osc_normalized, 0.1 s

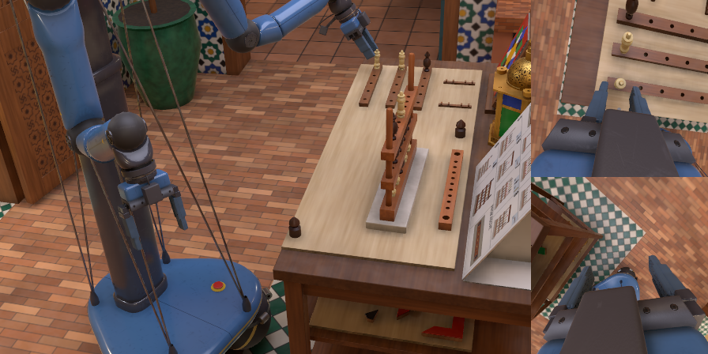R 416 -358 968, 27 -11 -96, -39 -92 0, 94. L 365 675 928, 50 15 -85, 29 -96 0, 38. Base. Camera 1334 -1190 1890, -50 66 -55, 83 56 -8

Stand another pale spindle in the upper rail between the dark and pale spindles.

[0.000, 0.000, 0.000, 0.000, 0.000, 0.000, -1.00, 0.031, 0.006, -0.054, 0.004, -0.005, -0.001, 0.18, 0.000, 0.000, 0.000]
